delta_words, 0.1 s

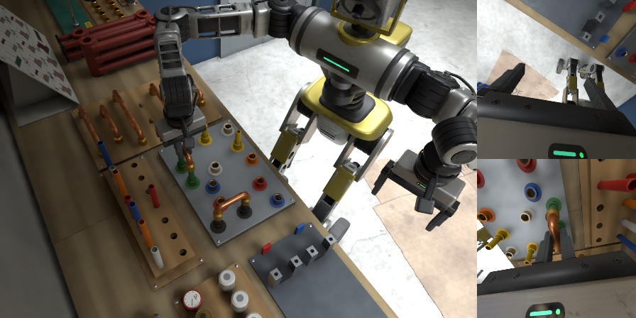R -112 751 573, 0 100 0, -85 0 -53, 14. L 357 639 361, 0 100 0, -75 0 66, 110. Base. Camera 1682, 3 81 59, 100 -4 0

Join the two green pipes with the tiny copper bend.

R down 9 away 1 tipaway 0 close 14 L right 0 B500500500
